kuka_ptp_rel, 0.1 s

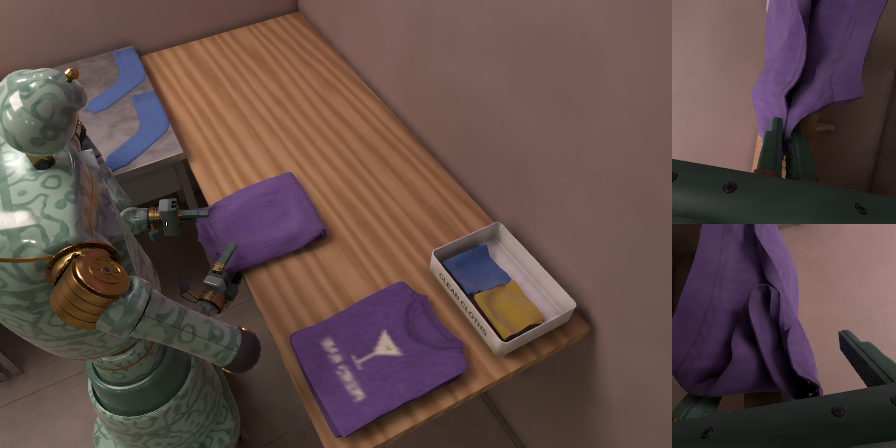R joints 49 22 -125 94 -51 -84 60, 351 16 807, 75 66 1, -1 0 100, 108. L joints 9 57 -79 108 -75 -69 60, 330 214 808, 93 -34 -10, -10 3 -99, 6. Torso joints 340. Base. Camera 217 -895 1984, 28 58 -77, 88 -47 -3

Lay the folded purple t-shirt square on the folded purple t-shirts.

R: PTP_REL {A1 -0.25, A2 -0.08, A3 0.05, A4 0.23, A5 0.06, A6 -0.17, A7 -0.37}
R: GRIP(104.4)
L: GRIP(3.0)
